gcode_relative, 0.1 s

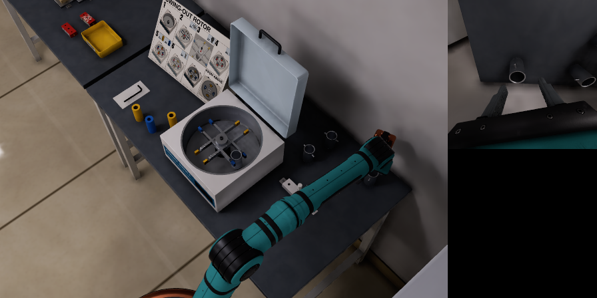R 793 502 114, 18 28 -94, -82 57 1, 64. Base. Camera 286 -316 1709, 0 51 -86, 99 -9 -5

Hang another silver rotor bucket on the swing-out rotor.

G91 G1 X1.0 Y0.1 Z-0.5
